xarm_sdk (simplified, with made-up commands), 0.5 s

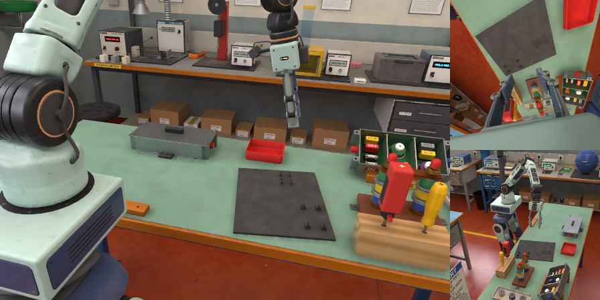R 446 -392 259, 0 -23 -97, 100 0 0, 60. Base. Camera -371 -411 555, 87 21 -45, 25 -97 3
arm.set_servo_cartesian([445.7, -392.2, 259.0, 179.8, 13.6, 89.8])
arm.set_gripper_position(367)
base.move(0.0, 0.0, 0.0)

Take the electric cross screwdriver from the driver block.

arm.set_servo_cartesian([387.3, -490.0, 305.0, 179.6, 12.1, 89.9])
base.move(0.2, -0.1, 0.0)
